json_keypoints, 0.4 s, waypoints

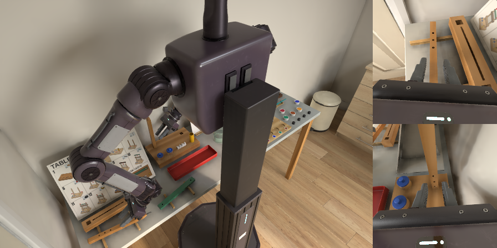R 454 68 870, 0 82 -57, 100 0 0, 28. L 142 449 818, 13 77 -62, 97 -23 -8, 34. Base. Camera -461 451 1797, 64 -40 -66, -58 -81 -7
{"right": {"points": [453.3, -30.6, 938.6, 429.4, 67.8, 869.8, 477.9, 67.7, 869.8]}, "left": {"points": [126.2, 356.0, 892.7, 168.0, 442.7, 816.1, 115.5, 455.1, 820.5]}, "base": [0.0, 0.0, 0.000]}

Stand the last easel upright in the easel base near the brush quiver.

{"right": {"points": [453.4, -30.9, 938.7, 429.4, 67.5, 869.9, 477.9, 67.4, 870.0]}, "left": {"points": [123.4, 354.3, 884.4, 165.9, 446.5, 815.0, 112.5, 455.6, 815.6]}, "base": [0.0, -0.1, 0.000]}
